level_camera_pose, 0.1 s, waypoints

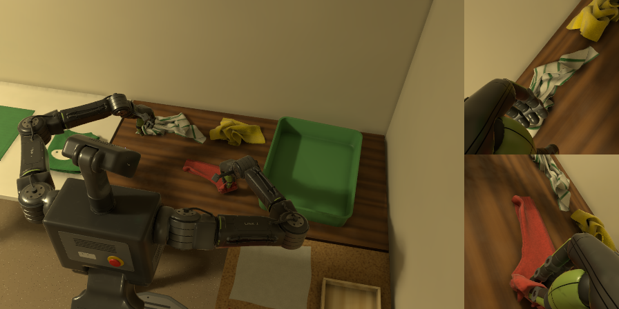R 12 1402 1185, 0 100 2, -44 -2 90, 0, tips 15 37 125, 21 51 126, 4 51 126, -13 47 121, -27 49 109. L -310 1328 1394, 0 100 0, -51 0 -86, 36, tips 15 -22 124, 21 -72 125, 4 -72 125, -12 -73 121, -27 -74 109. Base. Camera 2248, 2 72 69, 100 -2 0
R503851546500600502456498590000t500500500i500500500m500500500r500500500l500500500 L423832598500600500449500414036t500500500i500500500m500500500r500500500l500500500 B500500500

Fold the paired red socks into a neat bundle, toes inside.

R497845555500600501440499580000t501515495i499492497m501496498l500501500 L423832598500600500449500414035 B500499500
